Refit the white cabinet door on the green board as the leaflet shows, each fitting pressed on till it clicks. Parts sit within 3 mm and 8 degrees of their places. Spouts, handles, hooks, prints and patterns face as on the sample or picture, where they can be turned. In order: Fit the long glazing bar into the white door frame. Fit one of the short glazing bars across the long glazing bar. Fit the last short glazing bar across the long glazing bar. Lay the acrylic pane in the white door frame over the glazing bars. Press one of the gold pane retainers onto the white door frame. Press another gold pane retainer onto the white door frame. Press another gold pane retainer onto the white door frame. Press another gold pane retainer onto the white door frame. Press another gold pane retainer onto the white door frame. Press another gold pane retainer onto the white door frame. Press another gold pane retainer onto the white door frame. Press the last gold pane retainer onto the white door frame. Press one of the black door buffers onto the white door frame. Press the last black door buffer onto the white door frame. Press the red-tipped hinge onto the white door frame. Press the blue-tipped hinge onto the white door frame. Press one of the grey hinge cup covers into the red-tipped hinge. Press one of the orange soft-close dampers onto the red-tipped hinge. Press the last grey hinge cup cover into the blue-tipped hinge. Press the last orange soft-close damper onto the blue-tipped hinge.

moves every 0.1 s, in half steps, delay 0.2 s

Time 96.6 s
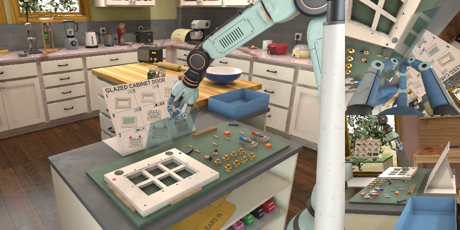C520 R502590486469588537444452567000t500490646i505505646m495504646e586490426

R468550426508500508500
R475544447506500507500
R484528465503500505500
R495512483501500504500
hold
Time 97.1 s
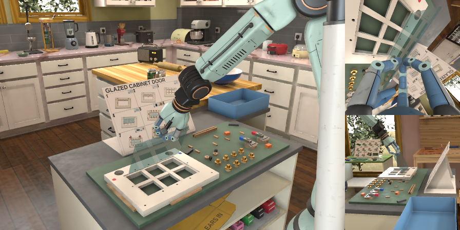C520 R493600467463582544447443563000t500490646i505505646m495504646e579492424

hold
hold
R499498504501496502500
R500498508
R499498513501498502500
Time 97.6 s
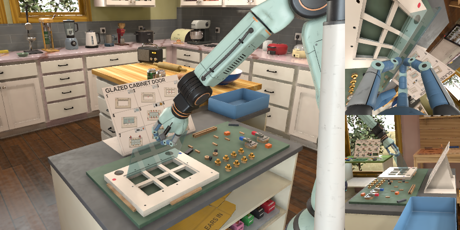C520 R493601466462581544448442562000t500490646i505505646m495505646e579492424

R495496514
R495498512
R496500507
R495502503
R496506499502500499500
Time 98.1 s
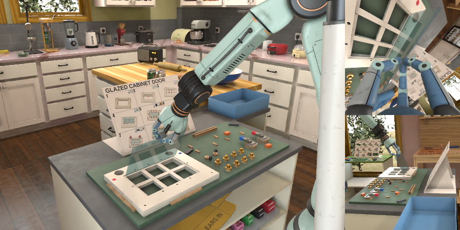C520 R492601469460581543447441561000t500490646i505505646m495505646e578492425

R497506497
R497502497
R498500499
hold
R501502502499500502500
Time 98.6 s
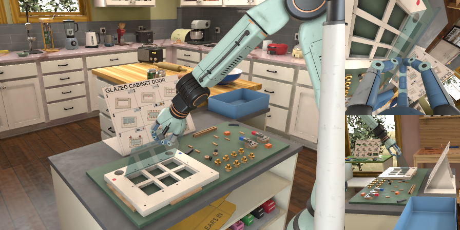C520 R491602469461581544447441561000t500490646i505505646m495505646e577493425

R503504503
R503502503499498502500
R501500504
R499500504
hold
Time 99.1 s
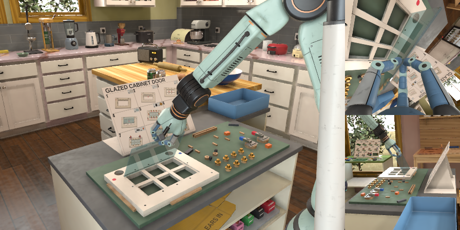C520 R491603470459581543447441561000t500490646i505505646m495505646e577493426

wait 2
Rt500509495i490493493m511493493
Rt500501500i499500500m501500500
Rt500498500i502501500m498501500
Rt500496500i503502500m496502500
Rt500489499i509504499m490505499
Rt500482500i514507500m486507500
Rt500482499m487506500
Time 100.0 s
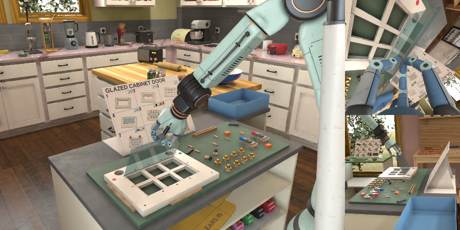C520 R491603470459581543448441561010t500485646i509507646m491507646e577493426

Rt500487500i509504501
Rt500493499
Rt500498500
Rt500501500i501500500
Rt500504500
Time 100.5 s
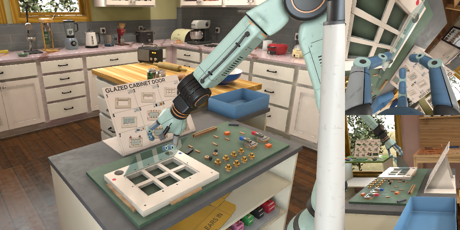C520 R491603470459581543448441561042t500464646i522513647m478513646e577493426

Rt500505500
Rt500506500
Rt500505500
Rt500505500
hold
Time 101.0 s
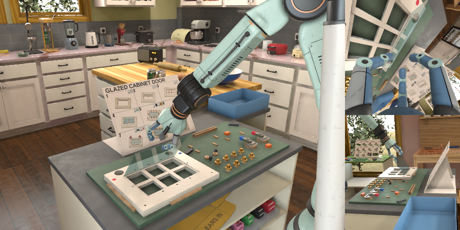C520 R491603470459581543448441561038t500470646i522513647m478513646e577493426

Rt500503500
hold
hold
Rt500501500
hold
hold
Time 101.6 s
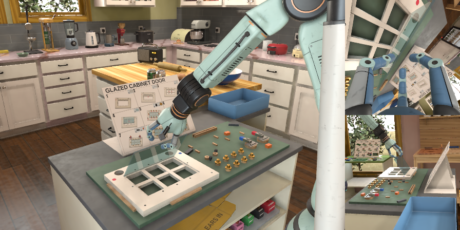C520 R491603470459581543448441561036t500473647i522513647m478513646e577493426

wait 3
R503498497499502498500
R507496494501504498500t500500501
R506494492501504498500
R506496490501504498500
R506502490t500501499
R508508490
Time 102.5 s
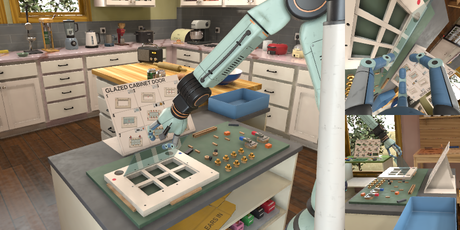C520 R492602469462581544448441562037t500472648i522513647m478513646e577493425

R513516486
R516522481
R518524481t500501499
R516524481498500499500
R514526484497500497500
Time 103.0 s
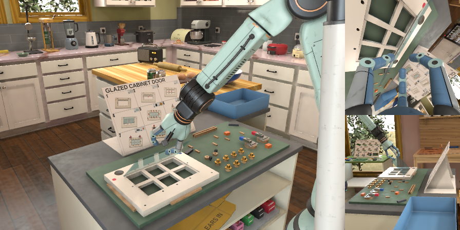C520 R496607465462581545448441562037t500472647i522513647m478513646e577493424

R512528484497500497500
R513530486495500497500
R511530487495500497500
R510530489497500497500
R510530489497500497500
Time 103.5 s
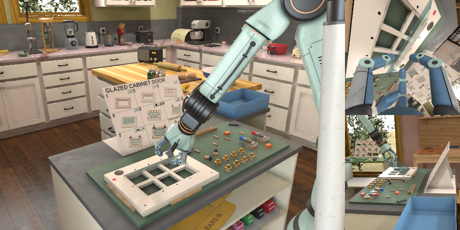C520 R499614460464583542447445564037t500472646i522513647m478513646e574494425

R508532490495500497500
R508534492495500497500
R507534494497500497500
R505532495497500497500
R503526495495500497500
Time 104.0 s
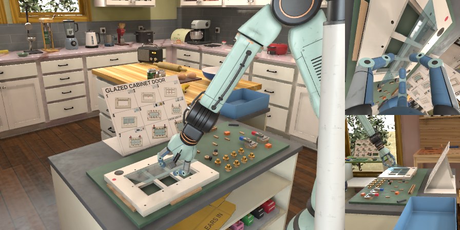C520 R502623458467586540446448566037t500472646i522513647m478513646e568497426

R503522497495500497500t500502500
R502516499495500497500
R502514499497500495500t500502500
R501508498497500497500t500501500
R503504495498498499500
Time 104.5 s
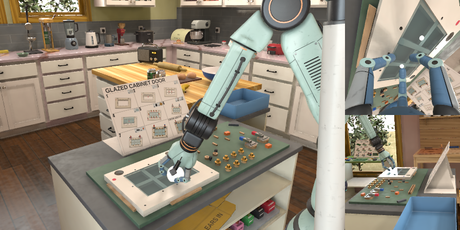C520 R502629457470588536444453568036t500474646i522513647m478513646e564499427

R503500495498500499500
R503498497497500497500
R505494495
R505492495498500499500
R503494495
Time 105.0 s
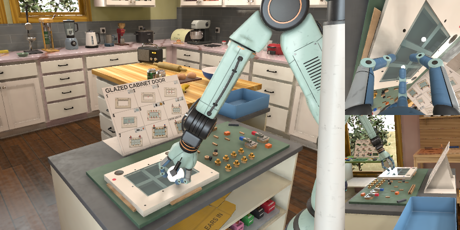C520 R503629456471590534443455569036t500474646i522513647m478513646e565498427

hold
hold
hold
R511494511497500497500t500504500i496497500m504497500
R523488523495498495500
R539480539492496492500t500502500i499499500m501499500
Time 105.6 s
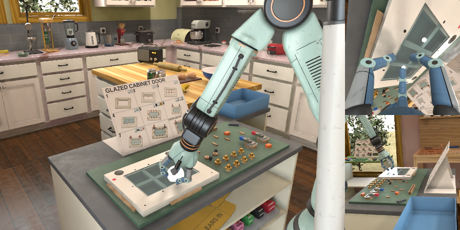C520 R504628455472590533442457569035t500475646i522513647m478513646e567498427

R553478552488496487500t500505499i494497498m506497498
R560482561488496485500t500502500i496498499m503498499
R563490564486496485500t500507497i490494496m510494496
R568494567485494483500t500499501i502501501m498501501
R570498568483494484500t500498501m497502502
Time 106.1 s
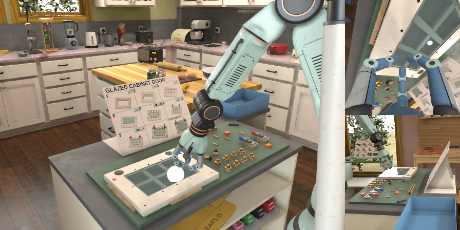C520 R517623467480595523437470571022t500480646i516509645m484509645e577494431

R570502568483494484500
R570506568485494483500
R565514563486494485500
R559522557486494485500
R545522544489496489500
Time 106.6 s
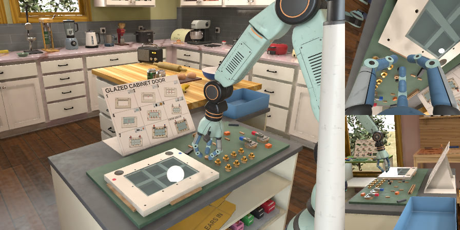C520 R536624485493599507430490571025t500479646i518510646m482510647e579497441

R531516529494498491500
R516510514
R505504505
hold
hold
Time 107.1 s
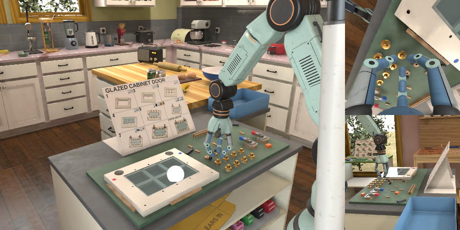C520 R545628493500600499428500569025t500479646i518510646m482510647e578500448

R499510498
R501518496
R501524496
R499522498t500505500i496498500m505497500
R498516501
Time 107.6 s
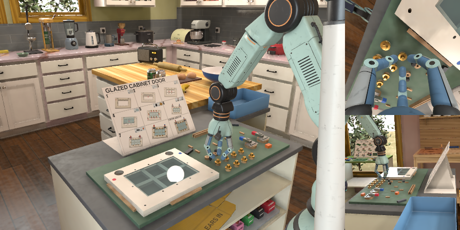C520 R545631493500600499428500569025t500479646i518510646m482510647e577501449

R500508500t500505500i496498500m505497500
Rt500505500i496498500m505497500
Rt500505500i496498500m505497500
Rt500505500i496497500m505497500
Rt500505500i496497500m505497499
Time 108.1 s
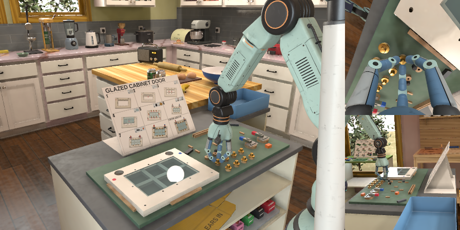C520 R545633493500600499428500569011t500487647i513508647m489507647e576502450

Rt500501499i498499499m503498498
Rt500504497i494497496m507496495
Rt500507495i490495494m511494493
Rt500508496
Rt500506497i493496496m508495496
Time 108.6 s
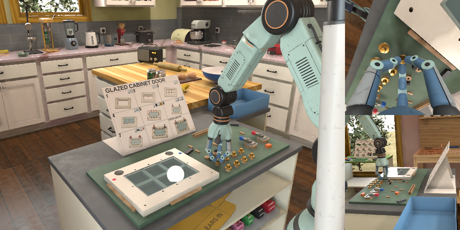C520 R545633493500600499428500569007t500489646i511506646m491505647e576502450

hold
R500498500
R500484500
R498468501
R495452497
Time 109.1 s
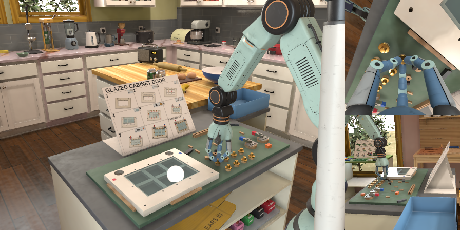C520 R545632493500600499428500569007t500489646i511506646m491506647e576502449

R485446490
R453460471
R422478455
R404490445
R404496443
